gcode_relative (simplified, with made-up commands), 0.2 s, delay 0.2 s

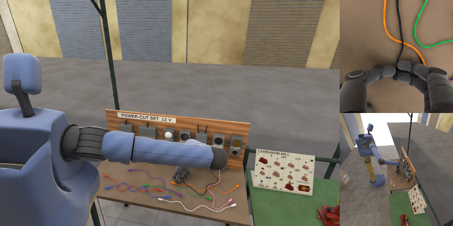R 603 -583 4, 10 10 -99, -67 74 1, 4, tips 0 -14 158, 15 12 159, -15 14 160. Base. Camera -593 -644 1197, 88 11 -46, 11 -99 -1

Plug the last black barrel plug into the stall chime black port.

G91 G1 X0.1 Y0.2 Z6.9 A0.0 B0.0 C0.0 S0.0
